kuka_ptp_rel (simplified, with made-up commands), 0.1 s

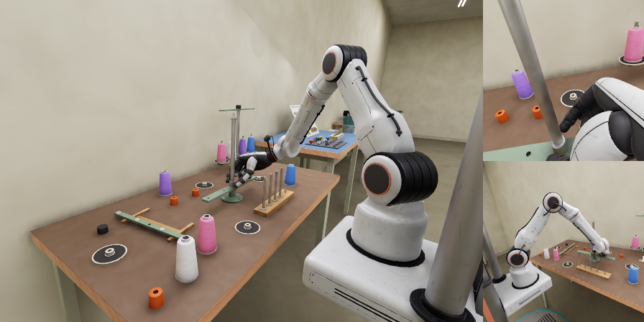R joints 32 35 107 73 55 -89, 675 -115 81, 16 69 -71, 97 -23 1, 24, tips 21 34 176, 22 98 178, 9 62 99, -14 58 88, -31 56 80. Torso joints 438. Base. Camera -11 640 458, 62 -73 -27, -76 -65 3

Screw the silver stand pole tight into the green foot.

PTP_REL {A1 0.17, A2 1.83, A3 -3.56, A4 -5.28, A5 3.56, A6 0.29}
GRIP(24.0)
SET_middle({middle_x 0.2, middle_y -0.3, middle_z 1.6})
SET_little({little_x 1.0, little_y 0.4, little_z 1.6})
